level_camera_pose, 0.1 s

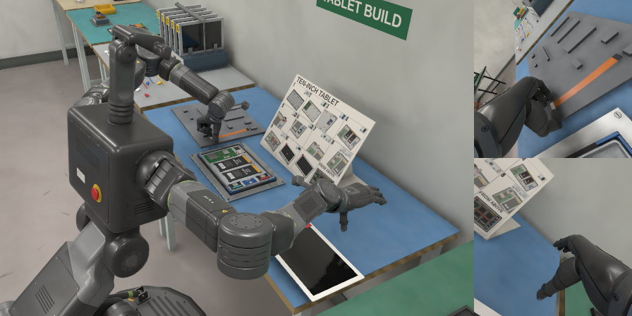R 332 773 923, 37 91 20, 72 -42 55, 96, tips 15 -12 123, 21 106 124, 4 106 125, -13 107 122, -28 104 102. L -90 869 1463, -6 100 -3, 42 0 -91, 11, tips 18 -28 106, 18 -66 108, 6 -43 74, -9 -41 66, -22 -39 59. Base. Camera 878, 0 55 84, 100 -1 0
R583693481537591520572458555096t500500500i500500500m500500500r500500500l500500500 L477717616494600497542500409011t500500500i500500500m500500500r500500500l500500500 B500500500

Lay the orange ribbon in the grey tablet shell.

L478718616494600497542500409011t500501500m499500500l501500500
